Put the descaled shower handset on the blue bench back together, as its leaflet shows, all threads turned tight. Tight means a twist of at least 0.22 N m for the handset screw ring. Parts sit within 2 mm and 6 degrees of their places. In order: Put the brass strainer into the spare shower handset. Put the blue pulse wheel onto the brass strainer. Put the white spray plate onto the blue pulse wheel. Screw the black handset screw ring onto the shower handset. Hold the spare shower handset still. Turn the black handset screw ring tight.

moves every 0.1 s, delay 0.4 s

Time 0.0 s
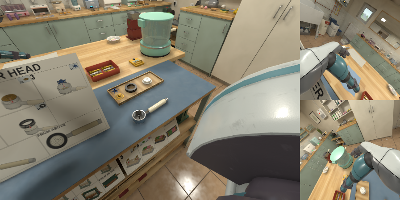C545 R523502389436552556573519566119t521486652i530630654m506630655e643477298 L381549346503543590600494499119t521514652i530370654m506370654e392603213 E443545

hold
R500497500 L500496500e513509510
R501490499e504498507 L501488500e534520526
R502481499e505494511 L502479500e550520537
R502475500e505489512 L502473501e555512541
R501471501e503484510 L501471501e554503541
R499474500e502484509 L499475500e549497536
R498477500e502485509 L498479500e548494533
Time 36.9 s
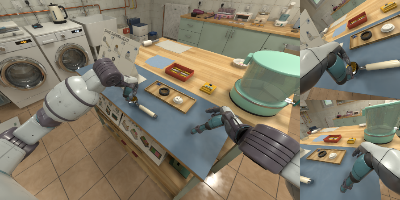C544 R557611332452577542566500575085t521486652i522629653m509554593e649593211 L476622378500600500464500407000t524457633i527429635m508446586e374613302 E524544

L500504500
L500502500
hold
hold
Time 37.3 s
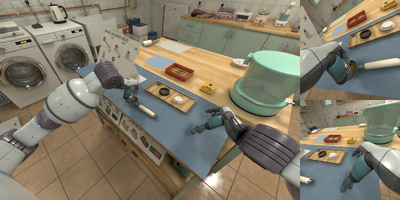C544 R557611332452577542566500575085t521486652i522629653m509554593e649593211 L476625378500600500464500407000t524457633i527429635m508446586e374614301 E524544

hold
hold
hold
hold
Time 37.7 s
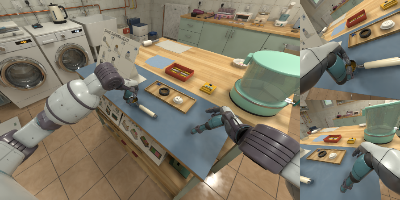C544 R557611332452577542566500575085t521486652i522629653m509554593e649593211 L475626378500600500464500407000t524457633i527429635m508446586e374614300 E524544

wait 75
Lt500499500
L500499500t500499500i500501500
Lt500501500i500499500
L500497500
L500491500t500502500i500498500
L502484501500499500500t500505500i499494500m500500503
L507479508500496500500t500506500i499492500
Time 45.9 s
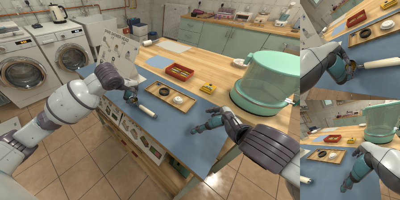C544 R557611332452577542566500575085t521486652i522629653m509554593e649593211 L475625378500600500464500407000t524457633i527430635m508446586e374614300 E524544

L515479516500491500500t500504500
L522487526500486500500t500501500m500500503
L527495531500482500500m500500504
L529500533500481500500m500500504
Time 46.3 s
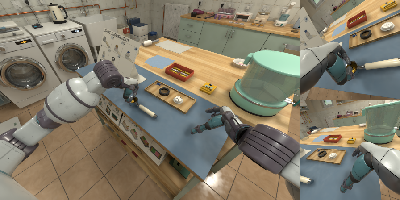C544 R557611332452577542566500575085t521486652i522629653m509554593e649593211 L476622378500600500465500406003t524460633i527427635m508446586e374613302 E524544

L530499533501480501500
L530499534501480501500
L531499534501480501500e552498525
L530501534501481500500e551495523
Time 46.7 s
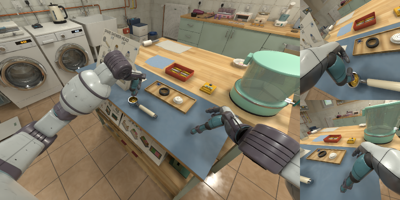C544 R557611332452577542566500575085t521486652i522629653m509554593e649593211 L483617387501600499482500402010t524463633i526421635m508446591e389616313 E524544

L529500533501481500500e550493521
L527501531501482501500
L525500528501483501500
L520500522501487501500
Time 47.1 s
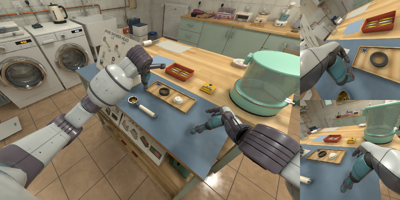C544 R557611332452577542566500575085t521486652i522629653m509554593e648593211 L495616401500600499509499400010t524463633i526420635m508446593e411617324 E524544

L514500516501491500500
hold
L501501502
hold
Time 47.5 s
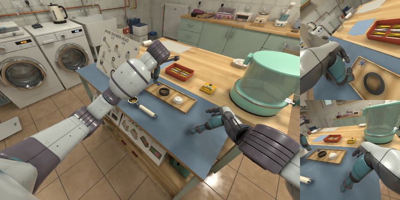C544 R557611332452577542566500575085t521486652i522629653m509554593e648593211 L508616415500600499537499407010t524463633i526420635m508446593e434613332 E524544

hold
hold
hold
hold
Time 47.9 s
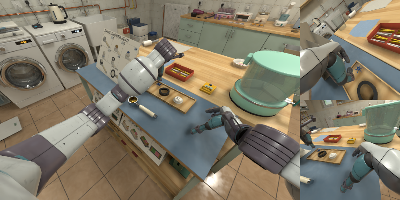C544 R557611332452577542566500575085t521486652i522629653m509554593e649593211 L510617417500600499542499409010t524463633i526420635m508446593e437613333 E524544

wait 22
L502504502500503500500
L505508503500507500500
L507513505500511500500
L508516505500513500500
L506520504500511500500
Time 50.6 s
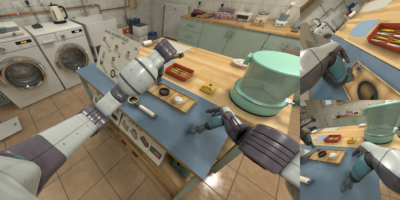C544 R557611332452577542566500575085t521486652i522629653m509554593e649593211 L510617417500600500542500409010t524463633i526420635m508446593e437613333 E524544

L504521503501507499500e491506495
L502519501
L500514500
L500507500
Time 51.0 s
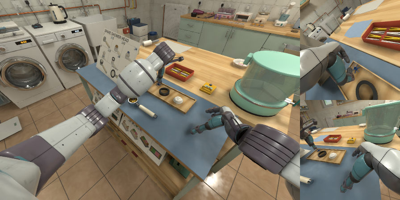C544 R557611332452577542566500575085t521486652i522629653m509554593e649593211 L512621419500600499529500404010t524463633i526420635m508446593e435614332 E524544

L500502500500500500500
hold
hold
hold
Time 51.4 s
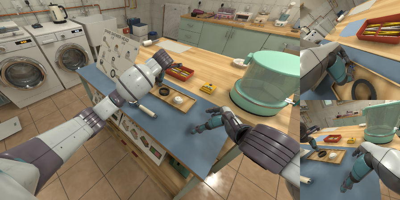C544 R557611332452577542566500575085t521486652i522629653m509554593e649593211 L514629420500600500523500403010t524463633i526420635m508446593e433616330 E524544

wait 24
Lt500497500i500503500
Lt500496500i500505500
L500501500t500496500
Lt500497500i500505500
Lt500498500i501505500
Lt500498500i501505500
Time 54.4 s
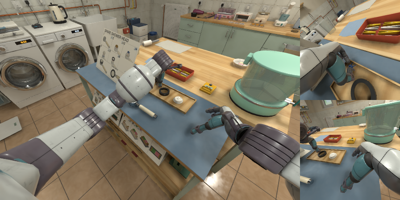C544 R557611332452577542566500575085t521486652i522629653m509554593e649593211 L514629420500600500523500403006t524461633i526423635m508446593e433616330 E524544

Lt500497500i501505500
Lt500501500i500501500
Lt500499499i500501499m500500498
Lm500500496
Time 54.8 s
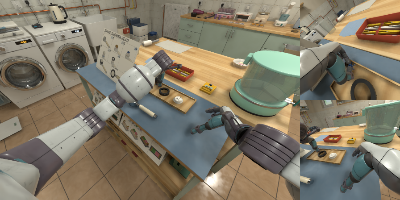C544 R557611332452577542566500575085t521486652i522629653m509554593e649593211 L514629420500600500523500403001t524458633i527428635m508446593e433616330 E524544

Lt500497499i500503499
Lm500500496
Lm500500496
hold
Lt501498499
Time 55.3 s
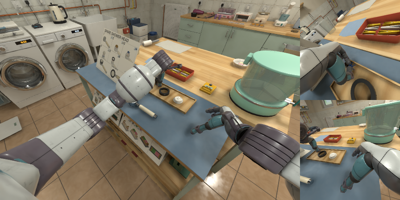C544 R557611332452577542566500575085t521486652i522629653m509554593e649593211 L514629420500600500523500403000t524458633i527430635m508446591e433616330 E524544

L500500500
L500499500
L500498501
L500498501
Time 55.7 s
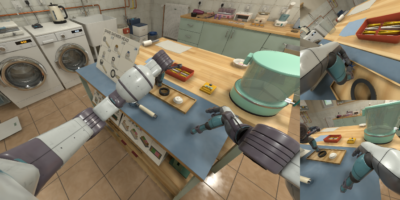C544 R557611332452577542566500575085t521486652i522629653m509554593e649593211 L514629420500600500523500403000t524458633i527430636m509446586e433616330 E524544

L500498500
L500496500
L500492500
L500486500
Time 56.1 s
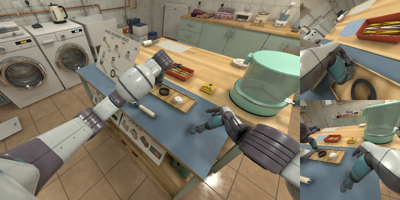C544 R557611332452577542566500575085t521486652i522629653m509554593e649593211 L514629420500600500523500403000t524458633i527431635m509446586e433616330 E524544

L499480499
L492477493
L480479481
L469485469e467504491
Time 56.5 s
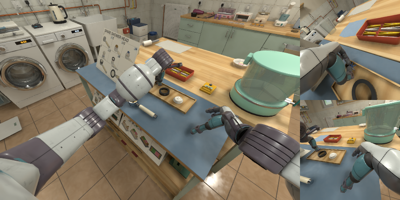C544 R557611332452577542566500575085t521486652i522629653m509554593e649593211 L514627420500600500523500403000t524458633i527431636m509446586e433615331 E524544

L461494461e458508484
L458499459e455510480
L458502458e455511477
L458502459e456508476
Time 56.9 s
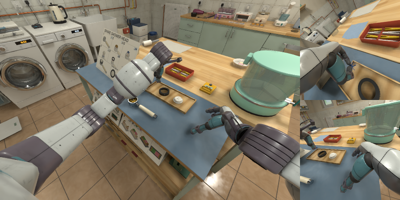C544 R557611332452577542566500575085t521486652i522629653m509554593e648593211 L510619417500600500523500403000t524458633i527431636m509446586e430614331 E524544

L457502458e455506474
L458502459e456504473
L460501461e459502473
L466501467e465500475
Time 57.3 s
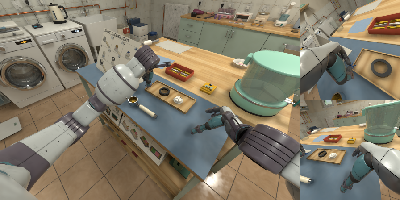C544 R557611332452577542566500575085t521486652i522629653m509554593e649593211 L494617401501600501523501403000t524458633i527431636m509446586e413618323 E524544

L475501475e473498481
L485502484
L493501493
hold
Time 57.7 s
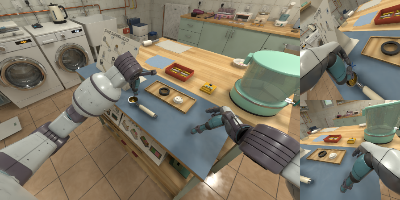C544 R557611332452577542566500575085t521486652i522629653m509554593e649593211 L477617384501600501523501403000t524458633i527431636m509446586e394620312 E524544

hold
hold
hold
hold
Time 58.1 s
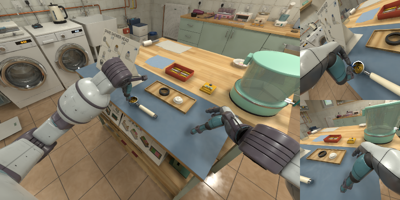C544 R557611332452577542566500575085t521486652i522629653m509554593e649593211 L470618377500600501523501403000t524458633i527431636m509446586e386620306 E524544

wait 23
L507503501
L512505502
L513508502
L509508502
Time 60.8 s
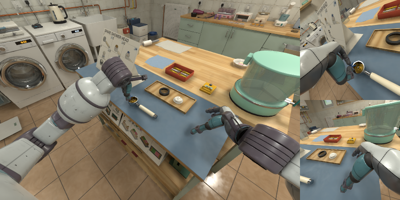C544 R557611332452577542566500575085t521486652i522629653m509554593e649593211 L470617377500600500523500403000t524458633i527431636m509446586e386620306 E524544

L504509501
L501509500
L500509499
L500508500
